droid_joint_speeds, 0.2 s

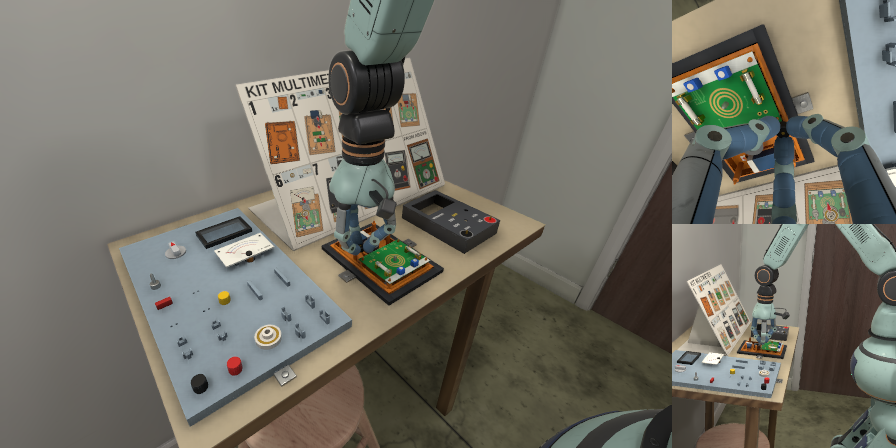R joints 1 31 116 1 27 -49, 425 -5 50, -1 1 -100, 68 74 0, 8, tips 0 -13 146, 10 5 146, -10 6 146. Torso joints 290. Camera 33 255 399, 73 -40 -55, -49 -87 -1

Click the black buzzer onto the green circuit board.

[0.19, 0.08, 0.06, 0.05, -0.13, -0.23, 1.00, 0.000, 0.000, 0.000, 0.000, 0.000, 0.000, 0.000, 0.000, 0.000, 0.000]
